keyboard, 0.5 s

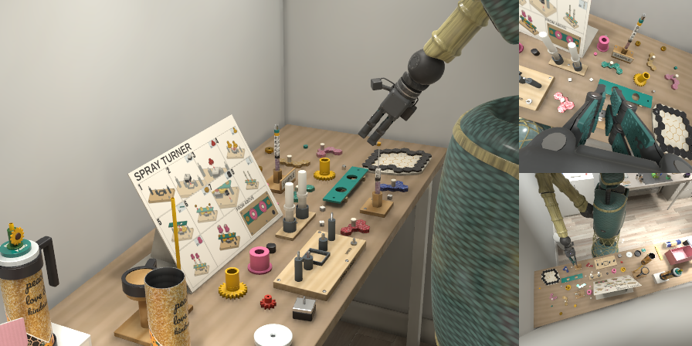R 268 706 1780, -52 82 23, 40 0 92, 11. Base. Camera 926, -1 41 91, 100 3 0

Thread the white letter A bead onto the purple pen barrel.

> d12 f5 w1 x11
